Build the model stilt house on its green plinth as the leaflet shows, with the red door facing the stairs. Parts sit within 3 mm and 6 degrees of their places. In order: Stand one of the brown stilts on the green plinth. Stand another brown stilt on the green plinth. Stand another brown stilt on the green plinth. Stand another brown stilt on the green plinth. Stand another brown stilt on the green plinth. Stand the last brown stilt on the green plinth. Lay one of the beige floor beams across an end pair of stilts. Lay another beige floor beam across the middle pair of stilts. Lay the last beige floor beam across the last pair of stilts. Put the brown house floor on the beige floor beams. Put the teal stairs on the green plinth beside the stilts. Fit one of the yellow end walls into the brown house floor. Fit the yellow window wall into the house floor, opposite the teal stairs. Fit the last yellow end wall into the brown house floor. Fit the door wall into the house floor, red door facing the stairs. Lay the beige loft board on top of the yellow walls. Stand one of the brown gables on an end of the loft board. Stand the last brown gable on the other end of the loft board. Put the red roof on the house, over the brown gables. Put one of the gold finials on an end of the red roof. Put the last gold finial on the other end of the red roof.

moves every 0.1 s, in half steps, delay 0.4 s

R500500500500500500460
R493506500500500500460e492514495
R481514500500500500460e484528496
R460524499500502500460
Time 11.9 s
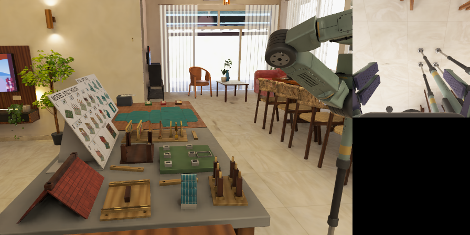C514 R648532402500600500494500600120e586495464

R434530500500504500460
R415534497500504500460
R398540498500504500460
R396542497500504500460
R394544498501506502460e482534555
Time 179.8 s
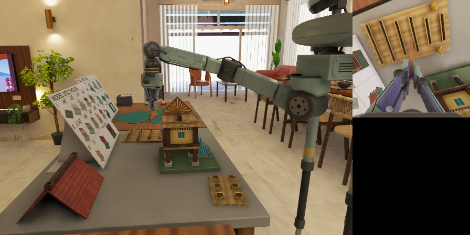C514 R476551527500600501596501471005e562515542

R530434422500538500500
R531442423499538498500
R531450423499538498500
R533466422500538500500
R531482423500538500500
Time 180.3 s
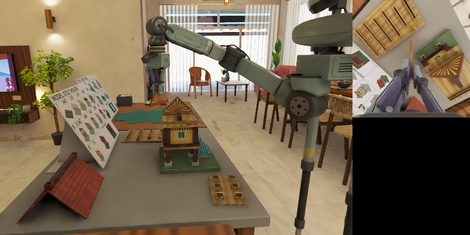C514 R484531506500600501579501439005e563502536

R531502423498538501500e492498491
R531518423497538499500e486510497
R531534423499538498500e482520497
R531540423499538498500e477522493
R529546424500538500500e483514491
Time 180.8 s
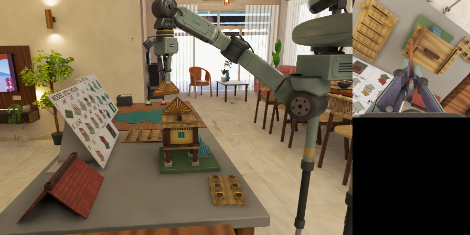C514 R492519485500600501554501416005e563493528

R528548430500536500500e480516491
R522542447498528501500e476526495
R514534466497518499500e481526500
R507520484
R501506495500502500500
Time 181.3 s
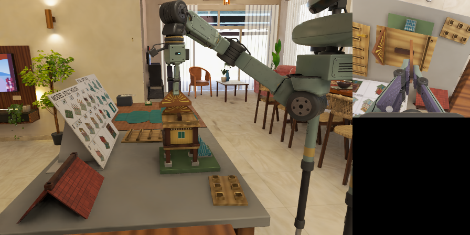C514 R500528465500600501521501402005e559496527

hold
hold
R501508502
R501516502
R500520500
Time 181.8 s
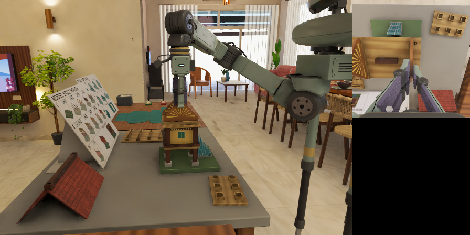C514 R504535456500600500507500400005e555500526

R500518500
R500514500
hold
hold
hold
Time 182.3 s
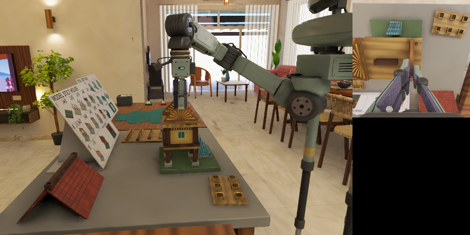C514 R504538457500600500507500400005e555501527

R500504500
R500496500
R500488500
R500482500
R500486500
hold
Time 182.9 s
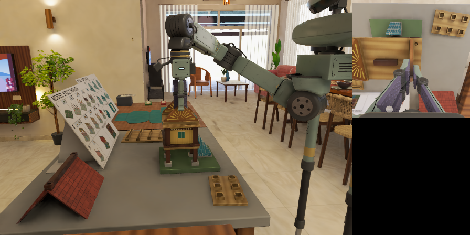C514 R504538457500600500507500400005e555501527

hold
hold
R500508500500502500500
R500518500
R500522500500502500500
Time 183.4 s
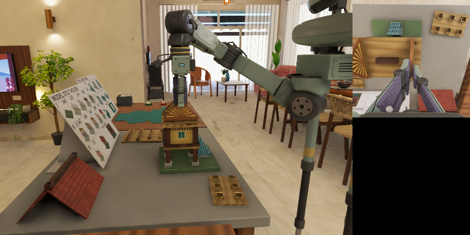C514 R504535457500600500507500400005e556500526

R499520498
hold
hold
R500508500
R500504500500500500514
hold
